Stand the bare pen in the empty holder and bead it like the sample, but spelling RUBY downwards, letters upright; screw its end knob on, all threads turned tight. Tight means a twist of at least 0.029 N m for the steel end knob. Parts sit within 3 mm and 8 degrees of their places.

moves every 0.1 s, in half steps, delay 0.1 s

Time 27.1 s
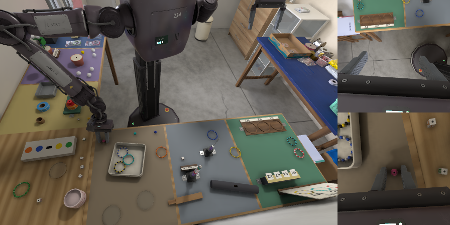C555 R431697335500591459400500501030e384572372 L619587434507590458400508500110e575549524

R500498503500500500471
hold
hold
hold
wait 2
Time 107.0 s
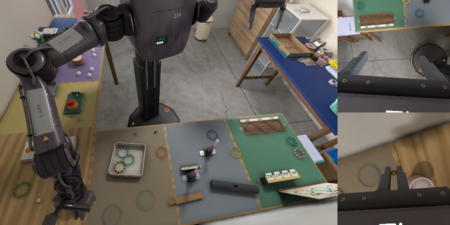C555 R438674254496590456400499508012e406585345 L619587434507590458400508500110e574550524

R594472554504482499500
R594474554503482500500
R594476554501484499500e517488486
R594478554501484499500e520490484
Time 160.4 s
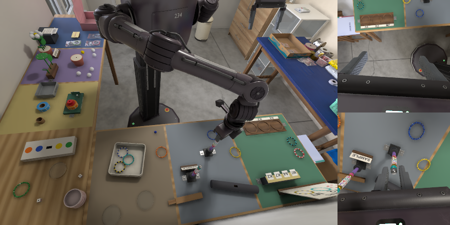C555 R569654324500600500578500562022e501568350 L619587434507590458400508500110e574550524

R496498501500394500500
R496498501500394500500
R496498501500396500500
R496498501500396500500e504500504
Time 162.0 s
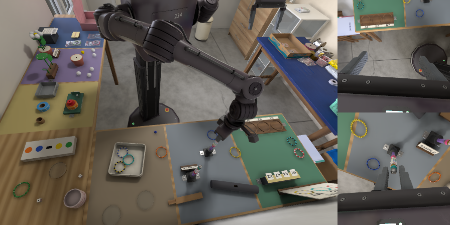C555 R570653324500600499429499429022e501561352 L619587434507590458400508500110e574550524

R496498501500394500500e506504503
R496498501500394500500e507504504
R496500501500394500500e506504503
R497498503500394500500e507504504
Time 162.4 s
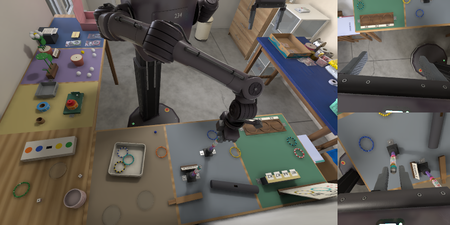C555 R569653324500600499503499400022e501562351 L619587434507590458400508500110e574550524

R497498503500394500500e507504504
R496498501500394500500e506504503
R496498501501394501500
R496500501501394501500
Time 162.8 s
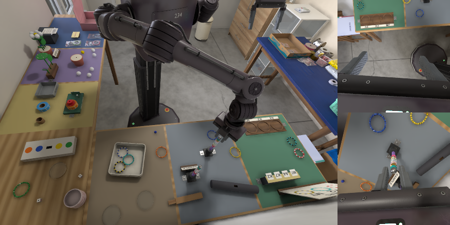C555 R569653324500600500575500434022e501561351 L619587434507590458400508500110e574550524

R496498501500394500500
R496498501501402499500
R496498501501440499500
R496498501500480500500
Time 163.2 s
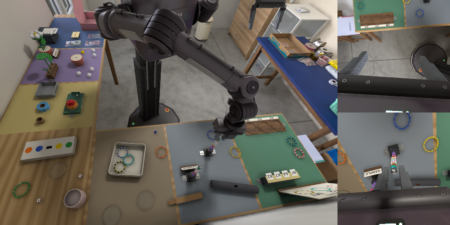C555 R569653324500600500600500497022e501556354 L619587434507590458400508500110e574550524

hold
R499498501500502500487
hold
hold
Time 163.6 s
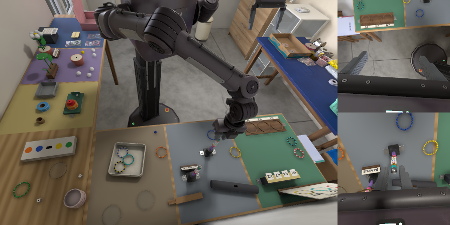C555 R569653324500600500600500506022e502556354 L619587434507590458400508500110e574550524

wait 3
R496500501500500500496
hold
hold
R496498501500544500500
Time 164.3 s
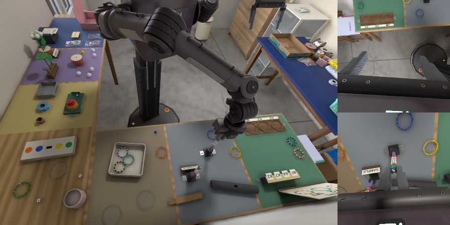C555 R569653324500600500600500506012e502556354 L619587434507590458400508500110e574550524

R496498501500590500500
R497500500499606499500
R497500500499606499500
R496498501500604500500
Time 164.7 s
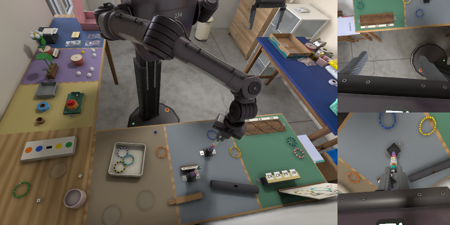C555 R569653324500600500583500444012e501559352 L619587434507590458400508500110e574550524

R496498501500604500500
R497500503500606500500
R496500501500606500500
R496498501499606499500
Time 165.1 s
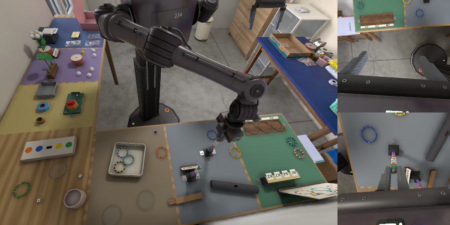C555 R569653324500600500517500401012e501565350 L619587434507590458400508500110e574550524

R496498501499606499500e504508502
R496500501500604500500e507496507
R497498503500606500500e507498507
R497498503499606499500e507504504
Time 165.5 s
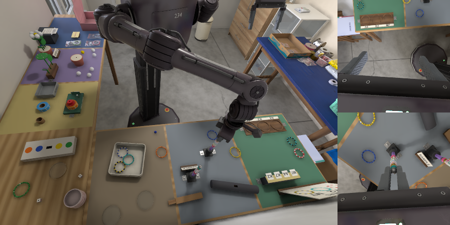C555 R569653324500600500448500414012e501567350 L619587434507590458400508500110e574550524

R497498500499606499500e506506503
R497500500500606500500e504504504
R496500501500606500500e505500506
R496498501500606500500e504500504
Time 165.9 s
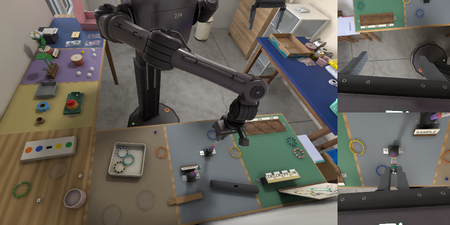C555 R569653324500600499401500489012e501567350 L619587434507590458400508500110e574550524

R496498501500606500500e507506504
R496500501500606500500e507508504
R497500503499606499500e503500503
R497498503499606499500e504498504
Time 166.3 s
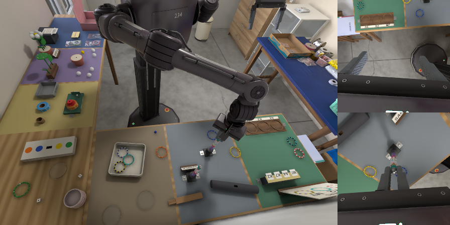C555 R569653324499600500418500557012e501567350 L619587434507590458400508500110e574550524

R496498501500606500500e508506506
R496500501500606500500e508508506
R496500501500606500500e504502504
R496498501500606500500e503502503
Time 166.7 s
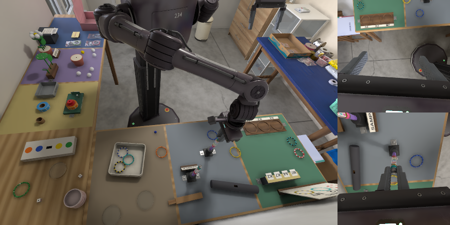C555 R569654324499600500495500600012e501567350 L619587434507590458400508500110e574550524

R496498501499604499500e501500501
R496498501499606499500e501500501
R496498501500606500500
R496498501500606500500e508520503
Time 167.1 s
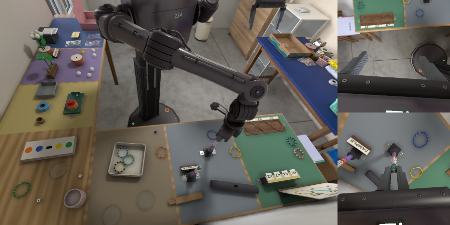C555 R569653324499600500569501572012e501566350 L619587434507590458400508500110e574550524

R497500503500598500510
R496500501499560499500
R494500503499520499500
R496498501
